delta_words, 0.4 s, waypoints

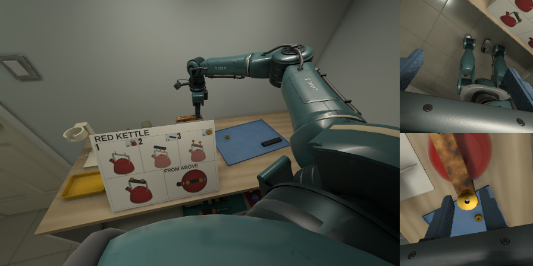R -12 370 539, 0 100 0, -9 0 100, 35. L -363 66 66, 0 100 0, 82 0 57, 110. Base. Head -34 43. Camera 565, 0 68 73, 100 0 0

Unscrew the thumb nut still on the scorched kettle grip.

R right 0 cw 2 close 14 L right 0
